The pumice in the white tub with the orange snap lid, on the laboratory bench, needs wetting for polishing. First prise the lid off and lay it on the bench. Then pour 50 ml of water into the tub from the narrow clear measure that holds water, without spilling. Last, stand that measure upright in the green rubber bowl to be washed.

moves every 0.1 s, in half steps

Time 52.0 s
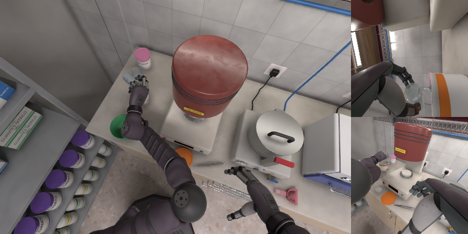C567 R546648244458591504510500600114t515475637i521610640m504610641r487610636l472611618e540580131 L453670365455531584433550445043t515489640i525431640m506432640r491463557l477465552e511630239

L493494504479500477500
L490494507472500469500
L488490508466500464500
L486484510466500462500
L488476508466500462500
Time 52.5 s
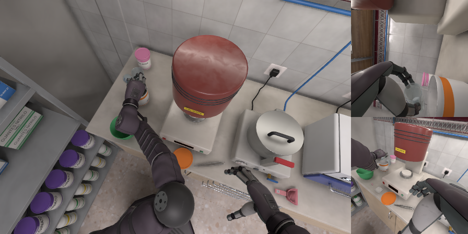C567 R546648244458591504510500600114t515475637i521610640m504610641r487610636l472611618e540580131 L452670366464555575444551435043t515489640i525431640m506432640r491463557l477465552e499611240

L488474508466500462500e382394497
L488472508466500462500e368400497
L486472508466500462500e351408498
L486468508466500462500e332416498
L486466508466500464500e326430497
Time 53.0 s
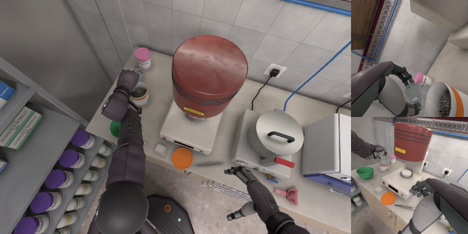C567 R546648244458591504510500600114t515475637i521610640m504610641r487610636l472611618e540580131 L451667367482579558457547423043t515489640i525431640m506432640r491463557l477465552e472591239

L489468505475500472500e355454497
L491474498484500480500e400472494
L493478475488492481500
L490480453489482476500
L487480435490474472500
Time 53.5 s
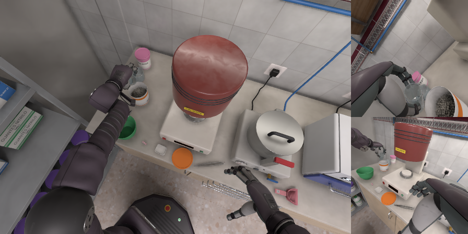C567 R546648244458591504510500600114t515475637i521610640m504610641r487610636l472611618e540580131 L449663365495589546468542415043t515489640i525431640m506432640r491463557l477465552e451583236

L485480427489470470500
L484482424488468468500
L483484422486468469500
L482486420486468469500
L482488420486468469500
